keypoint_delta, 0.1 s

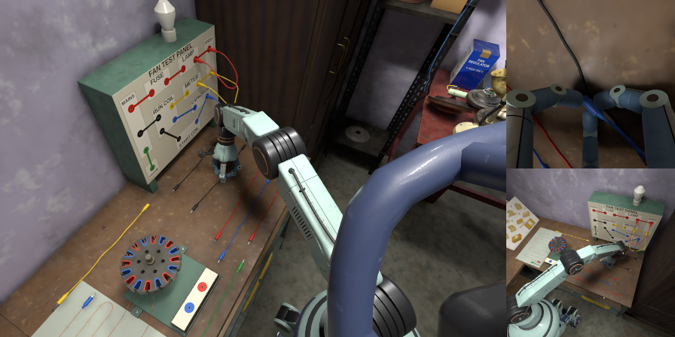R -66 849 646, -4 94 -35, 9 35 93, 14, tips 0 -18 133, 12 6 132, -12 6 133. Base. Camera 852, 4 77 63, 100 -5 0

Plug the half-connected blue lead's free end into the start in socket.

R500502500502504511500494485t500505498i496499498m505498497 B500500500
